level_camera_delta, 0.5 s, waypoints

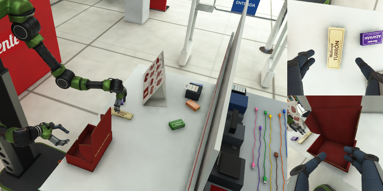R -370 1052 860, 79 58 19, 16 11 -98, 43, tips 0 -31 145, 12 30 147, -12 29 147. L -97 1170 1256, -1 100 -2, 35 2 93, 104, tips 0 61 146, 12 -59 146, -12 -59 147. Base. Camera 1261, 4 65 76, 100 -6 0

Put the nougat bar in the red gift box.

R500500499t500500500i500501500m500500500 L506560496500500500474t500486500i500516500m500514500 B500500500
